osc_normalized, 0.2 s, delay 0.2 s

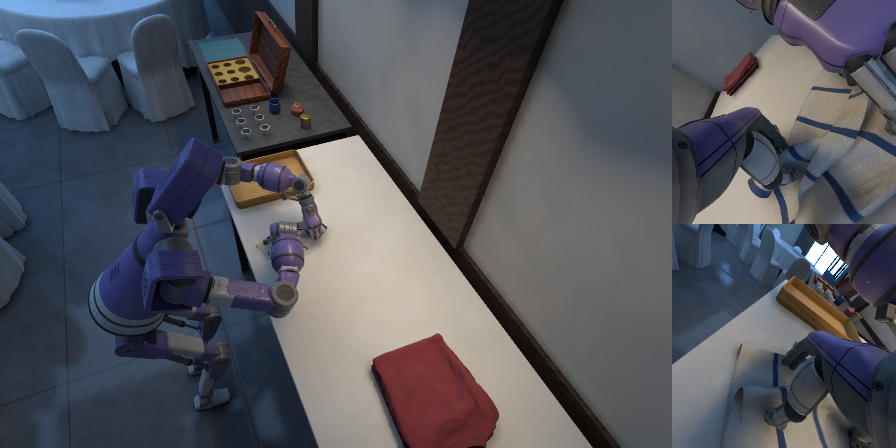R 443 100 16, 0 3 -100, 0 100 3, 71, tips 16 4 123, 21 90 125, 4 91 125, -13 91 122. L 596 97 17, 14 -2 -99, 1 100 -2, 21, tips 15 -26 124, 20 -62 125, 4 -63 125, -13 -57 122. Base. Camera 198 -1021 1416, 27 61 -75, 93 -37 4

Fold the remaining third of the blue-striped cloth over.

[0.004, 0.001, 0.049, 0.000, 0.000, 0.000, -0.34, 0.000, 0.000, 0.000, 0.000, 0.000, 0.000, 0.000, 0.000, 0.000, 0.000, 0.000, 0.000, 0.000, 0.000, 0.045, 0.000, 0.000, 0.000, 0.52, 0.000, 0.000, 0.000, 0.006, -0.021, 0.000, 0.000, -0.016, -0.001, 0.000, -0.042, 0.000, 0.000, 0.000, 0.000]
